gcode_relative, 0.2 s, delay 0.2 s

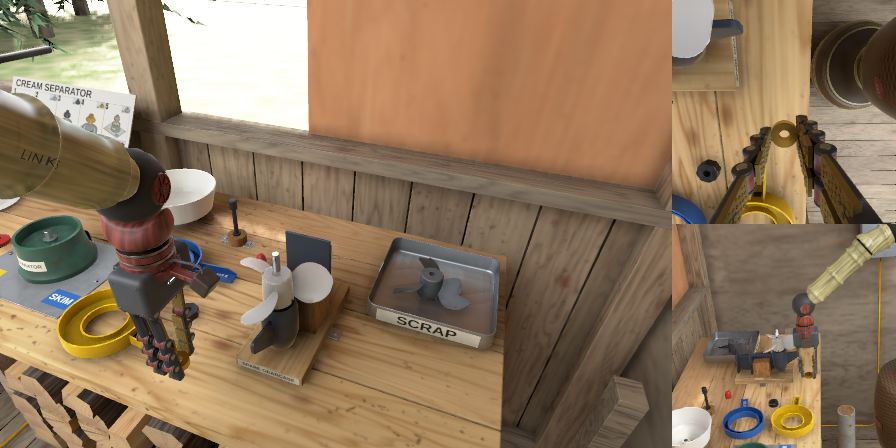R 464 -63 82, 0 0 -100, -96 30 0, 30. Camera 71 -291 579, 83 0 -55, 2 -100 3

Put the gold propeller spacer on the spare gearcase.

G91 G1 X4.4 Y-8.4 Z29.3 A0.0 B0.0 C7.4 S0.5
